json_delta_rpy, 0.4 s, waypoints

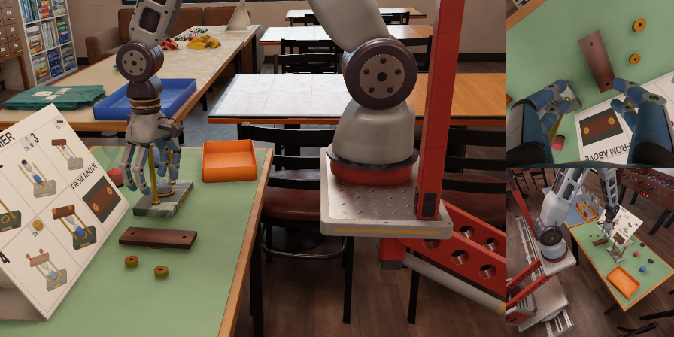R 705 13 913, 1 0 -100, 44 90 1, 66, tips 18 -41 146, 18 41 147, -18 41 146, -18 -41 146. Base. Camera 369 939 1337, 12 -91 -39, -99 -12 -3

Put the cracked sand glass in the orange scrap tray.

{"arm": {"position": {"x": 20.0, "y": -78.1, "z": 78.0}, "rotation": {"roll": 0.0, "pitch": 0.5, "yaw": -33.0}, "grip": 0.44, "thumb": {"thumb_x": -0.2, "thumb_y": 2.5, "thumb_z": 1.0}, "index": {"index_x": 0.0, "index_y": -3.4, "index_z": 0.0}, "middle": {"middle_x": 0.0, "middle_y": -3.5, "middle_z": 0.0}, "ring": {"ring_x": 0.0, "ring_y": 3.5, "ring_z": 0.0}}, "base": {"forward": 0.0, "left": 0.2, "turn_left": 0.0}}
